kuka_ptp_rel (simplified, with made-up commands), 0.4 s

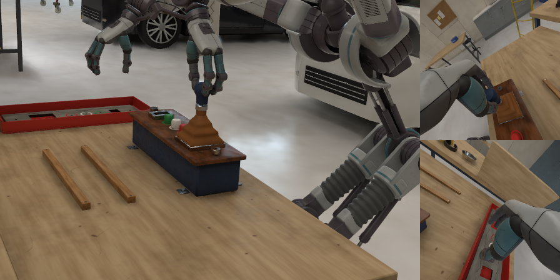R joints 147 54 -114 104 -103 54 -136, 816 -249 196, 1 0 -100, 98 19 1, 79, tips 21 8 153, 30 108 155, 5 108 155. L joints -11 146 45 108 109 -102 160, 657 270 258, 0 1 -100, 28 -96 0, 38, tips 22 -28 153, 30 -86 155, 5 -86 154. Torso joints 348. Base. Camera 1107 1713 606, -30 -90 -31, -95 30 6

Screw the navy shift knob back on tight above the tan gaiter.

R: PTP_REL {A1 -0.02, A2 -0.05, A3 0.00, A4 -0.07, A5 0.03, A6 0.00, A7 -0.03}
L: PTP_REL {A1 3.89, A2 -8.39, A3 1.12, A4 12.88, A5 -21.67, A6 11.15, A7 -31.76}
L: GRIP(21.7)
L: SET_thumb({thumb_x 1.1, thumb_y -6.7, thumb_z -1.5})
L: SET_index({index_x -0.5, index_y 4.6, index_z -1.5})
L: SET_middle({middle_x 0.4, middle_y 3.3, middle_z -0.6})
